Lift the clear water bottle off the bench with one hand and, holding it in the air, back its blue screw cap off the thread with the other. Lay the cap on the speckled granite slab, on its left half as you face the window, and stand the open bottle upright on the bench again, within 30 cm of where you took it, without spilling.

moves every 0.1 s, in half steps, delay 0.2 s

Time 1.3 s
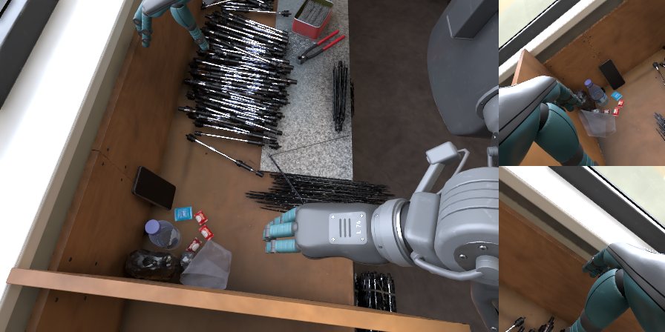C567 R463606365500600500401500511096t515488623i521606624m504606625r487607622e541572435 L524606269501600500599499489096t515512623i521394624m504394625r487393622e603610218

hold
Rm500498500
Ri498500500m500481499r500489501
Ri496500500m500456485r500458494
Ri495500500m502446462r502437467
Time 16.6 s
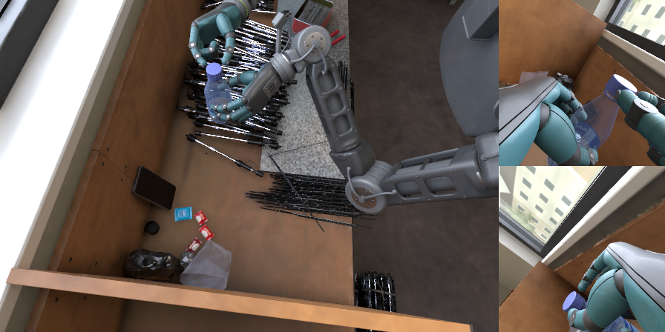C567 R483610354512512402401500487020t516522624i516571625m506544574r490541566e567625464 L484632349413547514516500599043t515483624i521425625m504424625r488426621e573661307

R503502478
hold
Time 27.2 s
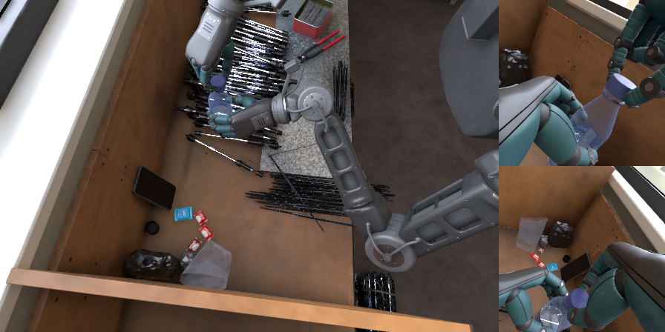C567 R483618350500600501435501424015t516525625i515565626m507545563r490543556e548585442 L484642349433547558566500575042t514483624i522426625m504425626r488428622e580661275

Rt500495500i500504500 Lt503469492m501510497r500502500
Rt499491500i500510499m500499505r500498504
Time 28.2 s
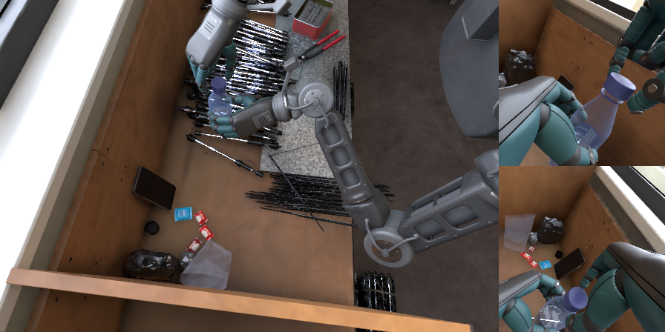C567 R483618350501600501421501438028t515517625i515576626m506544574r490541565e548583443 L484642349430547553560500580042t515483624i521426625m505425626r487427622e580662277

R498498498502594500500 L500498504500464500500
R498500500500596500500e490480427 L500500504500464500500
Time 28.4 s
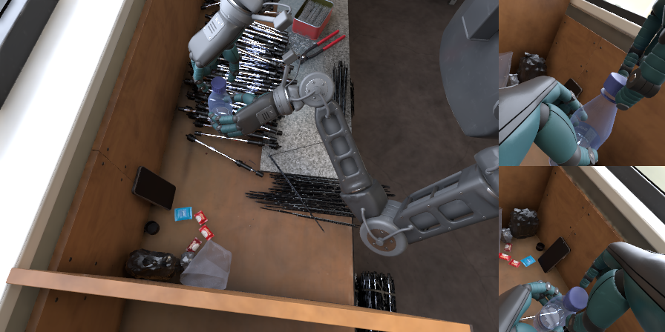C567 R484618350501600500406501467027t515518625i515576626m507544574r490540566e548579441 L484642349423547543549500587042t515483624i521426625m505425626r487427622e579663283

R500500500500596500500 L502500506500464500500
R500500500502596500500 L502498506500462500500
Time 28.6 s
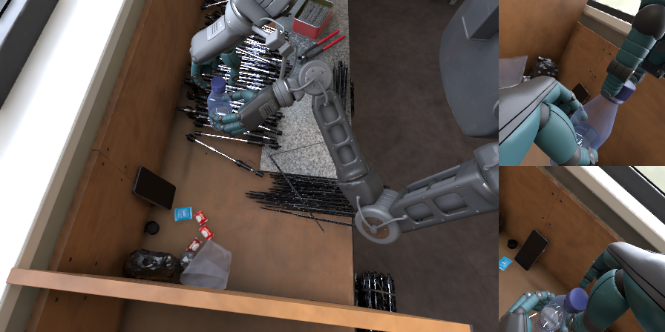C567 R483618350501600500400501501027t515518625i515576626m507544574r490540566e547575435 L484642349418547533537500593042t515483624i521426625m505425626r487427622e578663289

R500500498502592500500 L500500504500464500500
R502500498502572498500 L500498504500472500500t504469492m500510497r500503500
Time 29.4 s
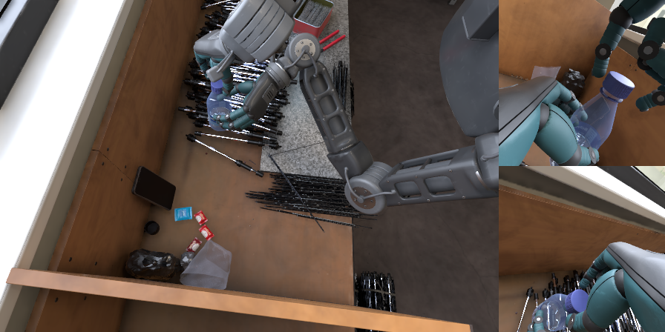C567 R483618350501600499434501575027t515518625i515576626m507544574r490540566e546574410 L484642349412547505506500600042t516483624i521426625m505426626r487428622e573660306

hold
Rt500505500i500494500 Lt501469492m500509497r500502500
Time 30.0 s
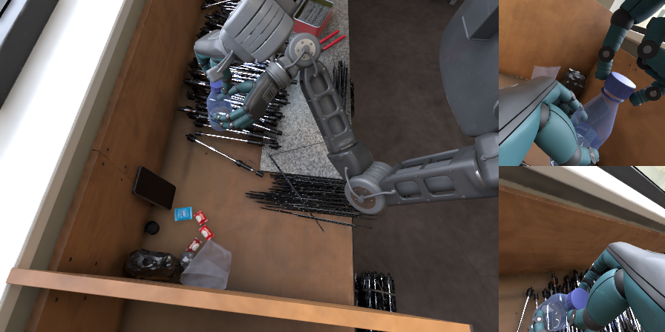C567 R483618350501600499434501575017t516524625i515567626m507544574r490540566e546574410 L484642349412547505506500600042t516483624i521426625m504426625r488428622e573660306

Rt500511498i501491497m500500498r500500498 L500498500
Rt501517496i502487495m500500497r500500497
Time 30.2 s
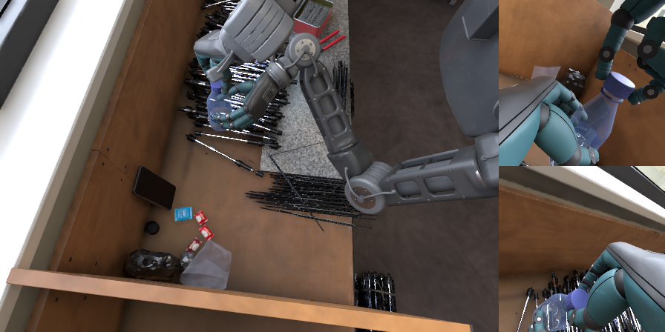C567 R483618350501600499434501575017t515523625i515565626m507544574r490540566e546574410 L484642349412547505506500600042t516483624i521426625m504426625r488428622e573660306

Ri502486496m500500497r500500497
R500500500500496500500t502517496i502485496m500500497r500500497
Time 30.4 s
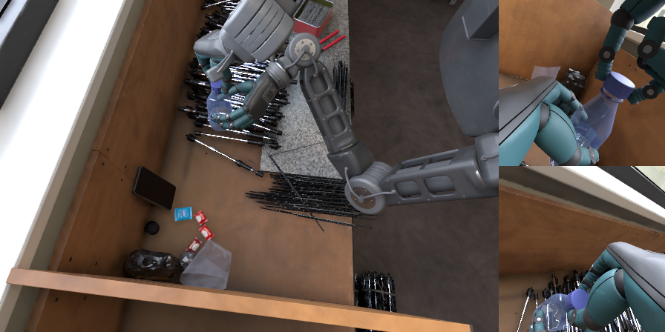C567 R483618350501600499434501575015t515524625i515565626m507544573r490540565e546574410 L484642349412547505506500600042t516483624i521426625m504426625r488428622e573660306

R500500500500482500500m500500497r500500497 L500500498500506500500
R500500500500462500500m500500497r500500497 L500500498500514500500
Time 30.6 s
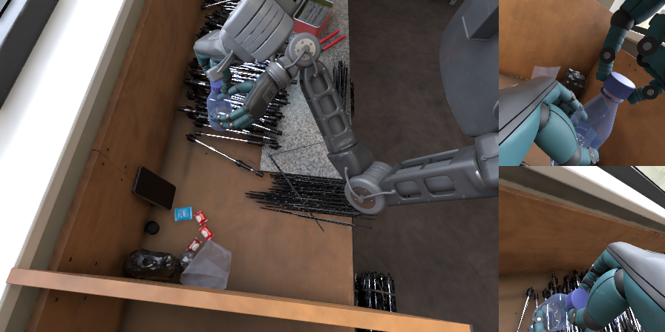C567 R483618350501600499433501575014t515525624i515565626m507544571r490540563e546574410 L484642349412547505506500600042t516483624i521426625m504426625r488428622e573660306

R500500500500436500500m500500497r500501497 L500500496500524500500
R500498500500416500500e499506586 L498500496500534500500
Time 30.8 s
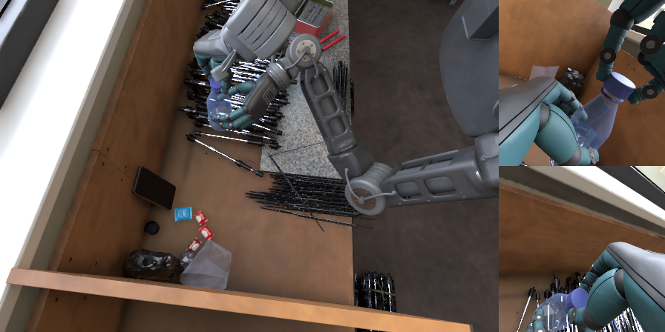C567 R483618350501600500427501568014t516525625i515565626m507544569r490540561e546574411 L484642349412547508509500600042t516483624i521426625m504426625r487428622e573661305

R500498500498408500500t499515496m500500497r500501497 L498498496502538500500
R500498500498406500500 L500498494500536500500e504500426
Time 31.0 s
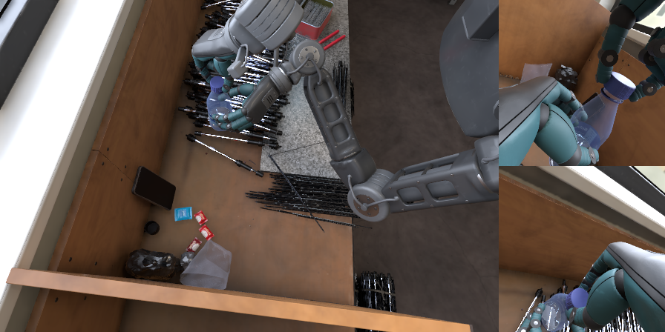C567 R483618350501600500412501547014t517525625i515565626m507544567r490541559e546573418 L484642349414547517519500598042t516483624i521426625m504426625r487428622e575662302

R500498500500404498500m500500497r500501498 L500500494500536500500
R500496500498404498500 L496500494500538500500
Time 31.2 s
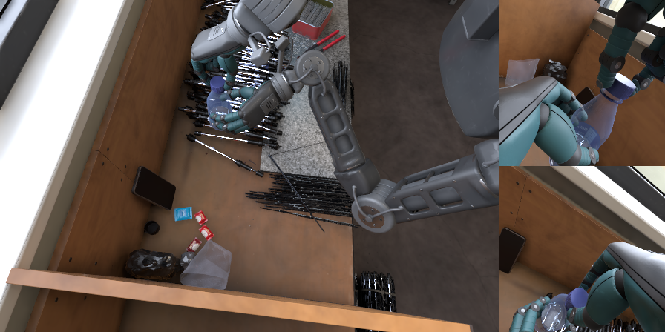C567 R483618350501600500401501514014t517526625i515565626m507544565r490542557e546574427 L484642349417547529533499595042t516483624i521426625m504426625r487428622e576663296

R500494500498404500500 L498500496500538500500e510492432
R500492502498408500500 L498500496500534500500
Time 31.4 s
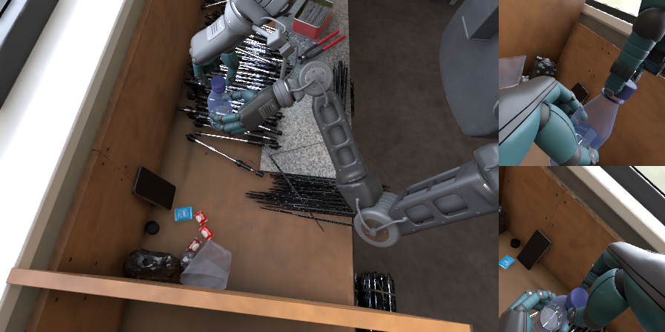C567 R483618350501600502402502479014t517526625i515565626m507544564r490542556e547576435 L484642349421547540545500589042t516483624i522426625m504426625r487428622e576662288

R498494502498428500500 L498500494500528500500t501469492r501504499
R498498500498452500500 L498498496502518500500
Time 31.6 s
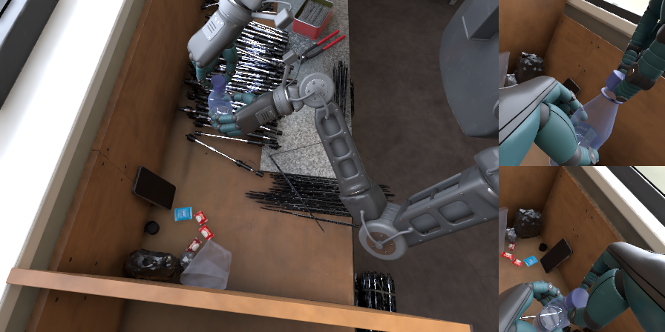C567 R484617350501600502415502447014t516526624i515565626m507544563r490543556e548579440 L484642350428548550557500582042t516483624i522426625m504426625r487428622e578662281

R500500500498476500500 L500500498502510500500
hold
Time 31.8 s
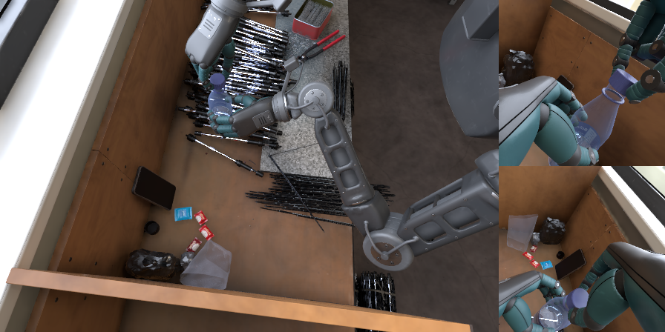C567 R483617350500600502430502428014t515526624i515565626m507544563r490543556e548582442 L484642349433548556564500577042t515483624i521426625m504426625r488428622e578661275

hold
hold
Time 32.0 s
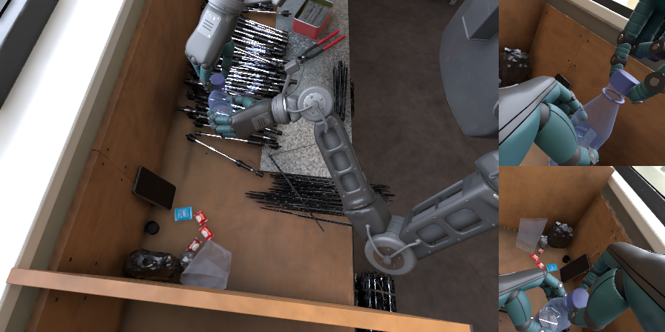C567 R484617350500600501435501424014t515526624i515565626m507544563r490543556e548584442 L484642349434547559566499575042t515483624i521426625m504426625r488428622e579660273

R498482502
R502466506
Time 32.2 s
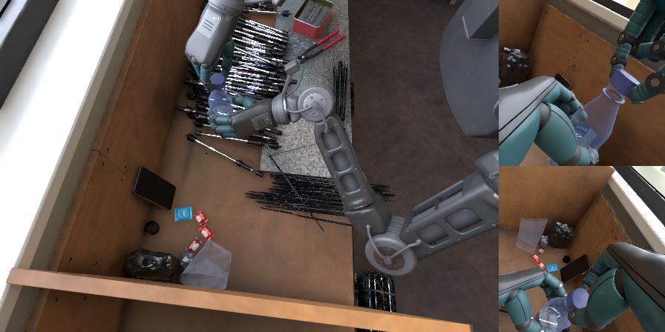C567 R484617350500600501435501424014t515526624i515565626m507544563r490543556e548584442 L484642349434547559566499575042t515483624i521426625m504426625r488428622e579660273

R512466527 L496502494500496500500i499517496r500503500
R525478556 L495508486500492500500
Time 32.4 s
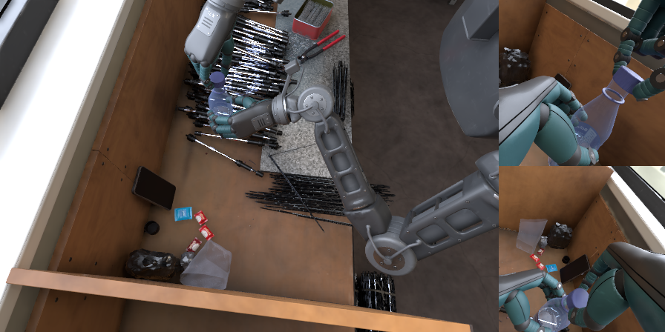C567 R483614350500600501435501424014t515526624i515565626m507544563r490543556e548583442 L484642349434547559566499575042t515483624i521426625m504426625r488428622e579660273

R539492586500502498500 L493514478500488500500
R548506605500504498500 L494518472500486498500
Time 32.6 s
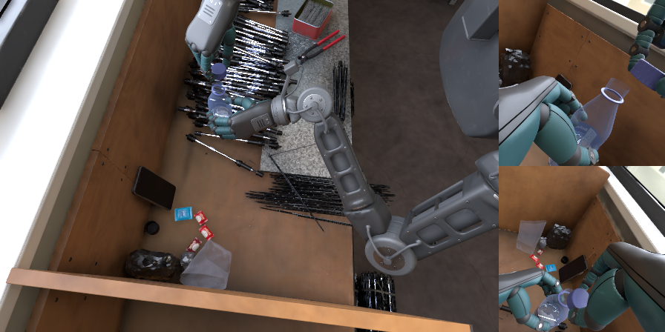C567 R485611354500600501435501424014t515526624i515565626m507544563r490543556e548582444 L484642348433547557565499576042t515483624i521426625m504426625r488428622e579660273

R556518608 L490522463498482498500e506502494
R562528600500504500500 L487526455498478500500e506502494
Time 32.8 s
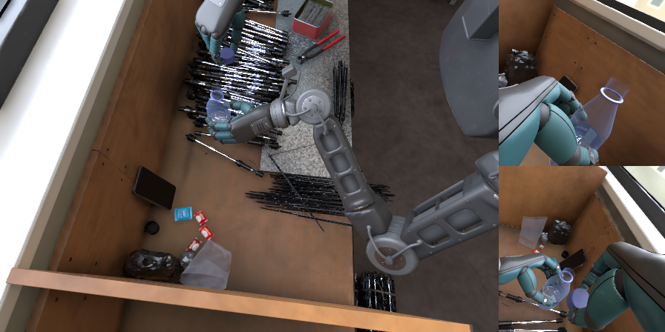C567 R490611364501600501434501425014t515526624i515565626m507544563r490543556e552582453 L483644345431547554561499579042t515483624i521426625m504426625r488428622e580661273

R572552568500504498500 L485528451498476500500e508504498
R582576535500506498500 L487528451500476498500e510504503
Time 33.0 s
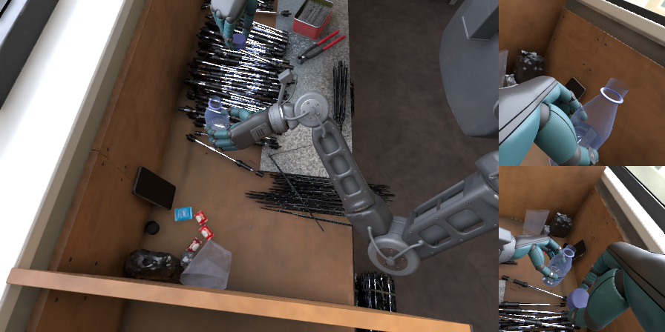C567 R496613375500600501433501426014t515526624i515565626m507544563r490543556e558584464 L482646341427548549556499583042t515483624i521426625m504426625r488428622e581661273

R584592503500506498500 L487528451500476498500e508504502
R579594483500506498500 L485528451500476498500
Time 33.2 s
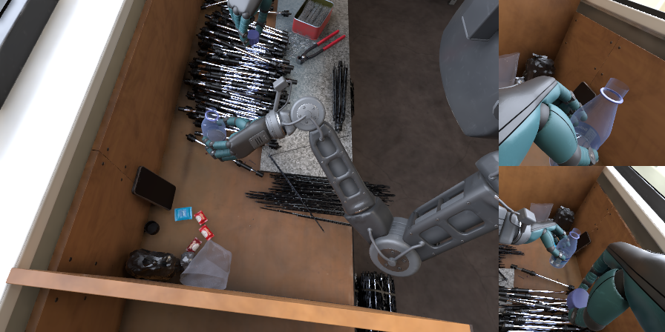C567 R504619382500600501432501427014t515526624i515565626m507544563r490543556e565586473 L480649336423548542548499588042t515483624i521426625m504426625r488428622e582661272

R576596474500504498500 L485530453498476498500
R576596474500504500500 L485532455498474500500
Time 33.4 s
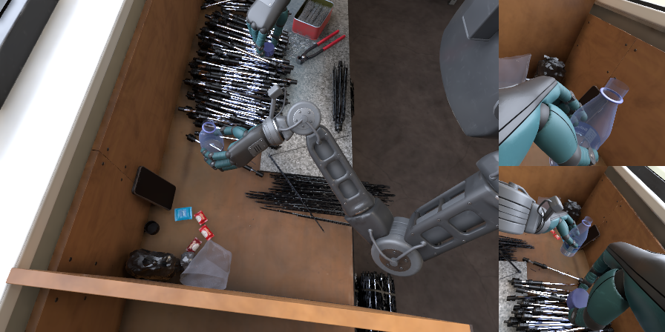C567 R513629381500600501430501429014t515526624i515565626m507544563r490543556e569590478 L478653330420549536540499592042t515483624i521426625m504426625r488428622e583662272

R578598475500506500500 L486536459500472500500
R576596472498506500500 L490540463500470498500
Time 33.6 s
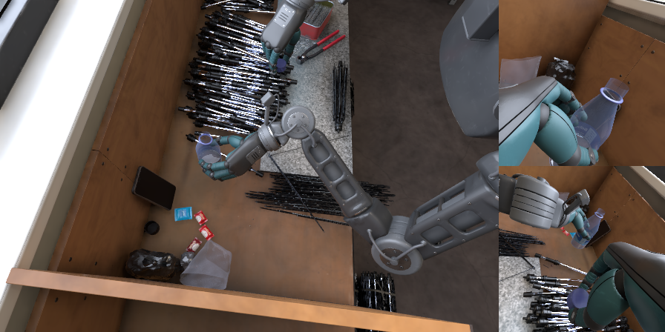C567 R521639378501600501429501430014t515526624i515565626m507544563r490543556e571594479 L476656325418550528532499595042t515483624i521426625m504426625r488428622e583662273

R570598470498504500500 L492540469498472498500
R560598470500504500500 L491538475498474498500e491502523
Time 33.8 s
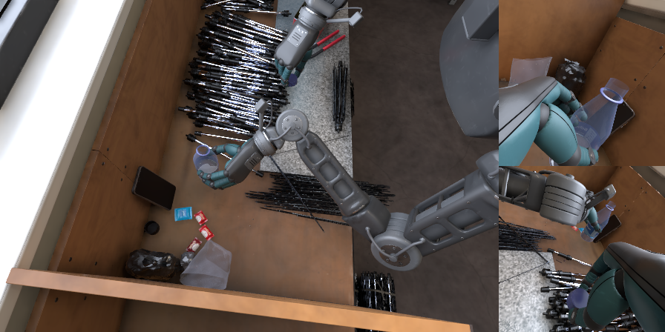C567 R529650376500600501427501432014t515526624i515565626m507544563r490543556e571599480 L475660320415550519522499598042t515483624i521426625m504426625r488428622e583663275

R546592471 L493534482500476498500
R534584472 L493528486500480500500
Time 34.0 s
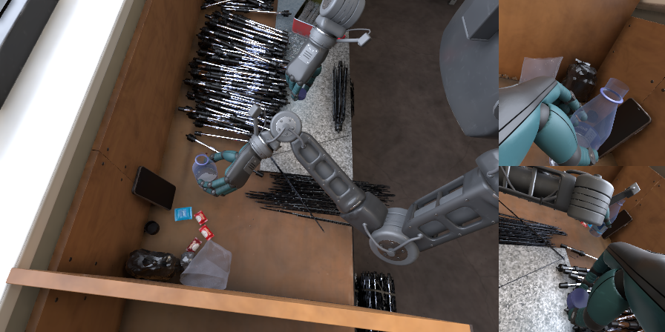C567 R536660372500600500426500433014t515526624i515565626m507544563r490543556e572605479 L474664317414551510512500599042t515483624i521426625m504426625r488428622e583664278

R523572477i503483495m500501500r500501500 L495524490500484500500
R517560481 L496520492500486498500
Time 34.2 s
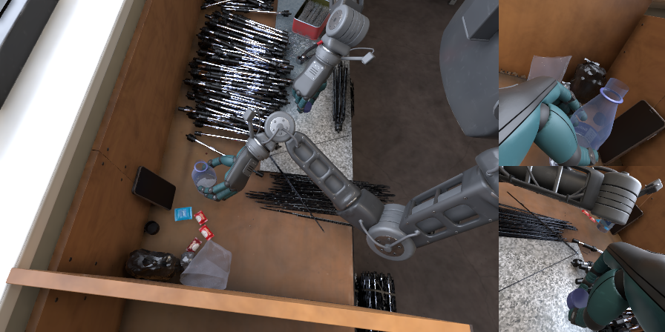C567 R541670369500600500425500433014t515526624i515565626m507544563r490543556e571611476 L473668314414551503503500600042t515483624i521426625m504426625r488428622e582664281

R513546483 L498514494500490498500
R509534489 L498508496500494500500
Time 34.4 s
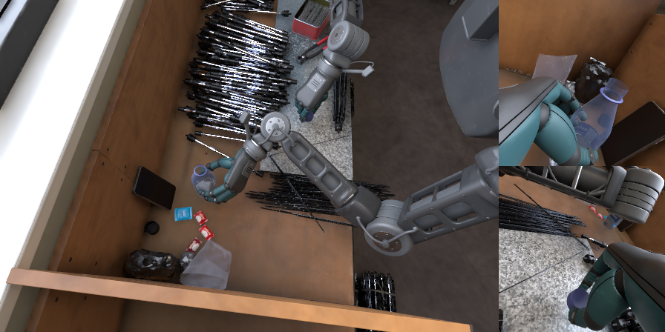C567 R543677367500600500425501433014t515526624i515565626m507545563r490543556e571617474 L473671313414551498497500600042t515483624i521426625m504426625r488428622e582664283

R504518494
hold
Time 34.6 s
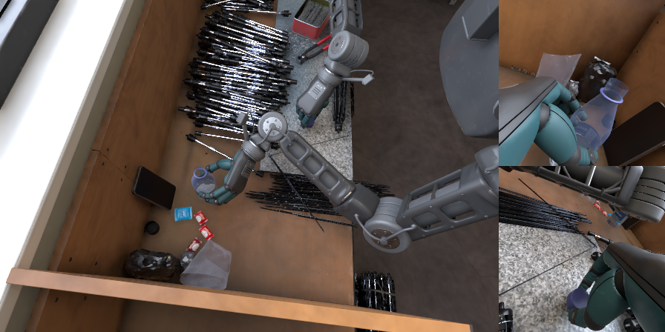C567 R544682365500600500425501433015t515526624i515565626m507545563r490543556e571620472 L473672313414551495494500600042t515483624i521426625m504426625r488428622e581664285

L498500500
hold
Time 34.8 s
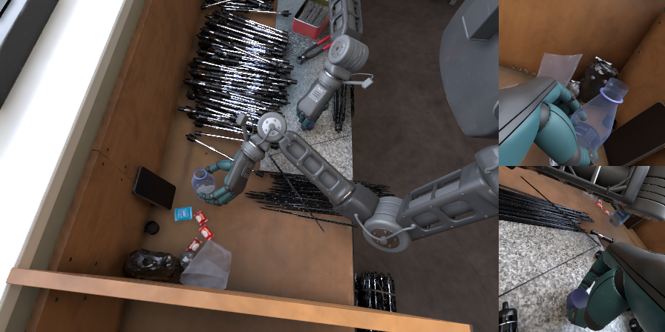C567 R545683364500600500425500433015t515526624i515565626m507545563r490543556e571621471 L473672312414551495494500600042t515483624i521426625m504426625r488428622e581664285

hold
R500502500
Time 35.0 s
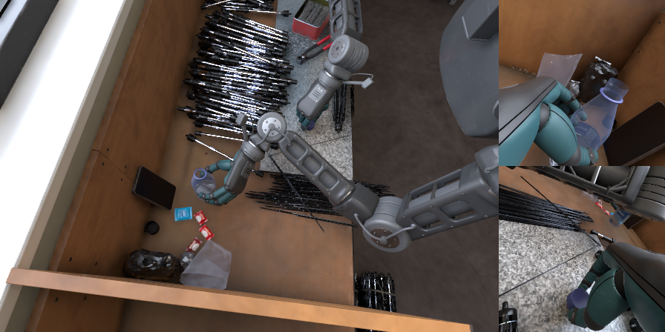C567 R544683365500600500425500433015t515526624i515565626m507545563r490543556e571621471 L472672312414551495494500600042t515483624i521426625m504426625r488428622e581664285

R500506500
R500508500
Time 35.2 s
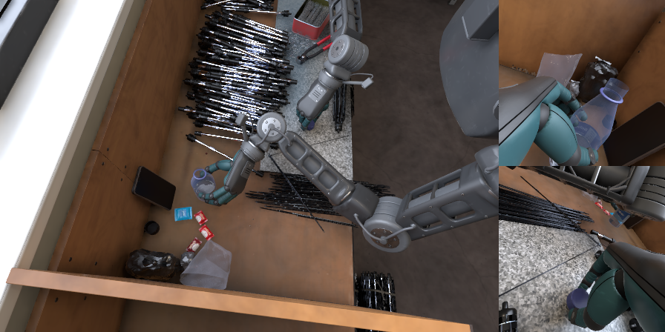C567 R544683365500600500425500433015t515526624i515565626m507545563r490543556e571621471 L472672312414551495494500600042t515483624i521426625m504426625r488428622e581664285

R500506500
R498506500
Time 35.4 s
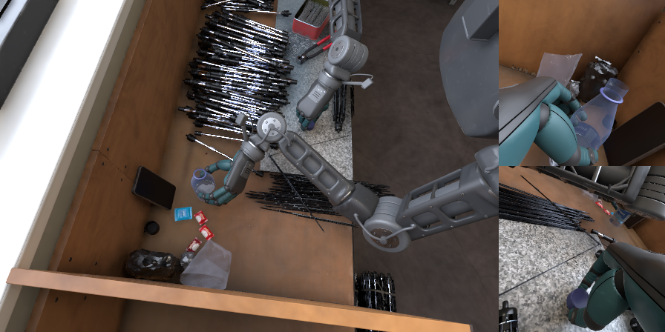C567 R544684365500600500425500433015t515526624i515565626m507545563r490543556e571622471 L472672312414551495494500600042t515483624i521426625m504426625r488428622e581664285

R498506500 Lt502469491i499517496r501504499
R500500500
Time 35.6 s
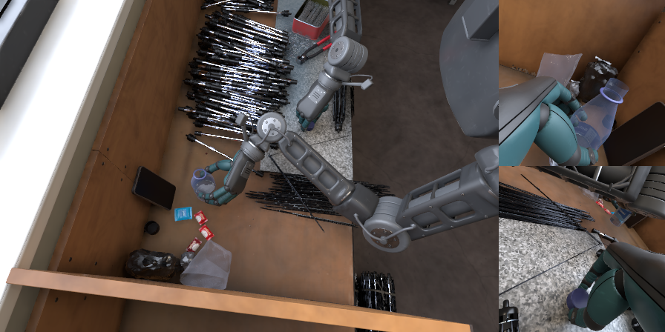C567 R544685364500600500426500433015t515526624i515565626m507545563r490543556e571622471 L472672312414551495494500600042t515483624i521426625m504426625r488428622e581664285

hold
hold
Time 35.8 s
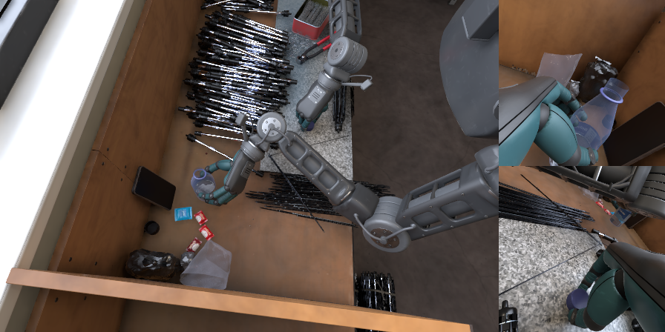C567 R544685364500600500426500433015t515525624i516564626m507545563r490543556e571622471 L472672312414551495494500600042t515483624i521426625m504426625r488428622e581664285

hold
hold
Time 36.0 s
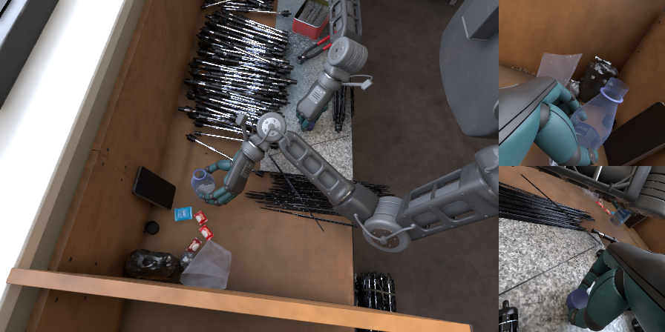C567 R544685364500600500425500433015t515525624i516564626m507545563r490543556e571622471 L472672312414551495494500600042t515483624i521426625m504426625r488428622e581664285

hold
Rt501511498i501489497 L500500500
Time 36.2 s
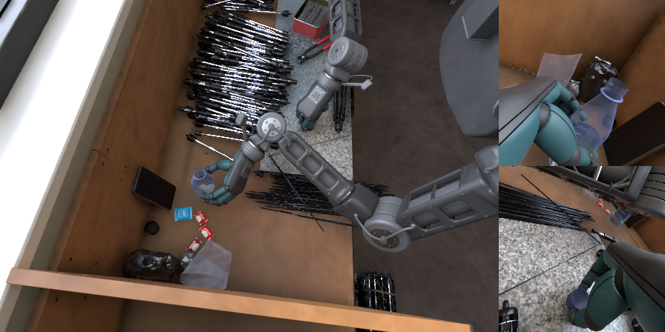C567 R544685364500600500425500433015t515525624i516564626m507545563r490543556e571622471 L472672312414551495494500600042t515483624i521426625m504426625r488428622e581664285

Rt500503499i500497499 L500502500
Rt500499500i500501500 L500506500
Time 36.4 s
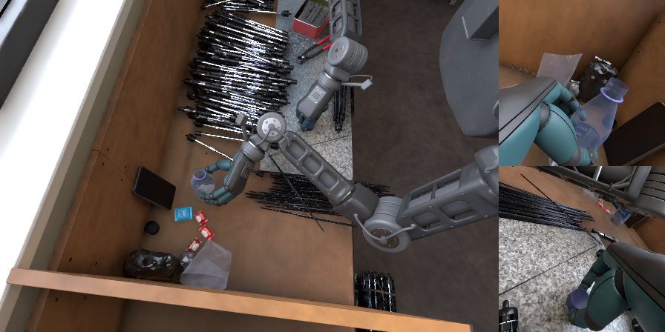C567 R544685364500600500425500433015t515525624i516564626m507545563r490543556e571622471 L472672312414551495494500600042t515483624i521426625m504426625r488428622e581664285

Rt500497500i500503500 L500506500
Rt500495500i500506500 L500506500
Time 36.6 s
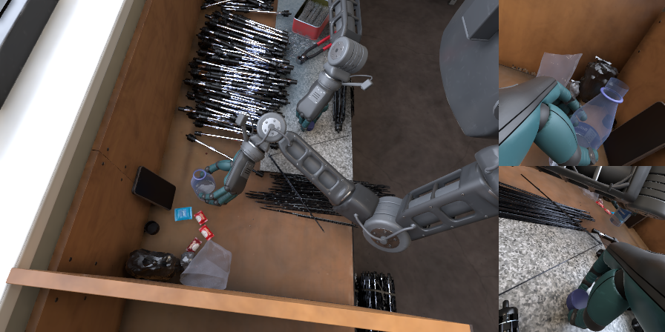C567 R544685364500600500425500433016t515524624i515565626m507545563r490543556e571622471 L472673312414551495494500600042t515483624i521426625m504426625r488428622e581664285

Rt500489500i500514500m500499505r500498504 L500506500
Rt500494500i500512500m499499506r500499505 L500508500
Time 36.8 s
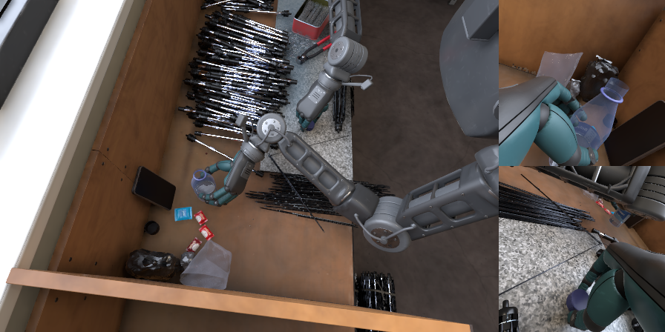C567 R544685364500600500425500433019t515522625i515567626m507545563r490543556e571622471 L472673312414551495494500600042t515483624i521426625m504426625r488428622e581664285

Rt500498500i500508499m499500506r500499505 L500506500
Ri500501500m500500506r500499505 L500506500
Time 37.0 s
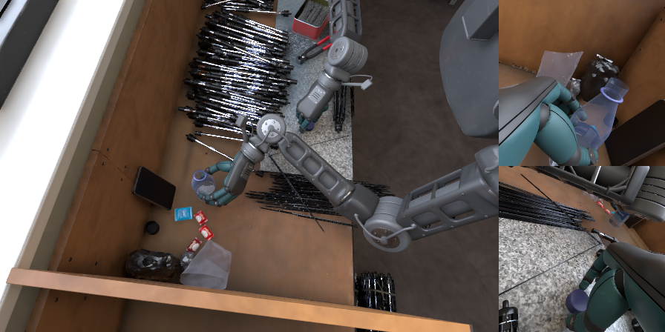C567 R544685364500600500425500433029t515516625i515575626m507544566r490542558e571622471 L472674312414551495494500600042t515483624i521426625m504426625r488428622e581664285

Ri500498500r500499505 L500500500
Rm500500503r500499504
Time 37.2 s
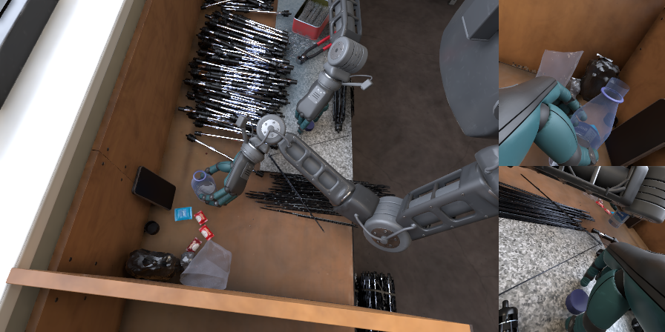C567 R544685364500600500425500433032t515515625i515580625m506544570r490542561e571622471 L472674312414551495494500600042t516483624i521426625m504426625r488428622e582664285

hold
Rm500500501
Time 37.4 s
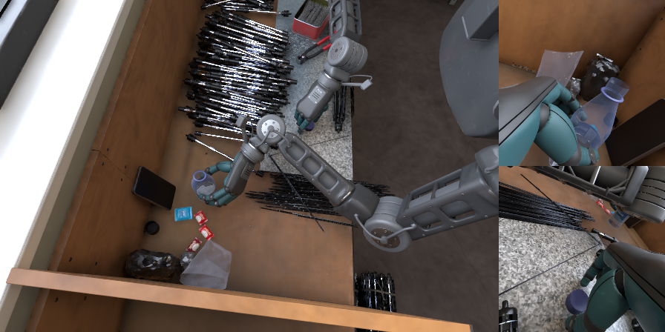C567 R544685364500600500425500433030t515516625i515578626m507544573r490541565e571622471 L472674312414551495494500600042t516483624i521426625m504426625r488428622e582664285

hold
hold
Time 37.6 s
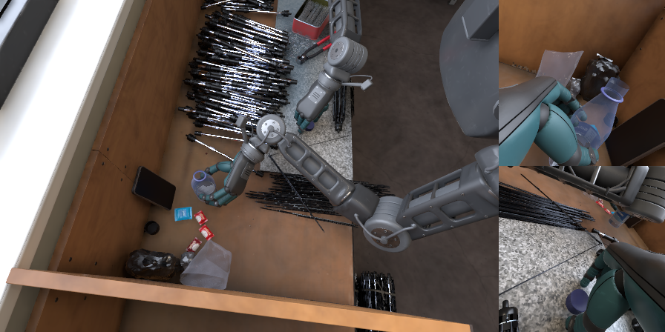C567 R544685364500600500425500433030t515516625i515578626m506544574r490541566e571622471 L472674312414551495494500600042t516483624i521426625m504426625r488428622e582664285

Lt500484497i500509498m500504499r500502500
Lt501500500i500501500m500501500r500501500
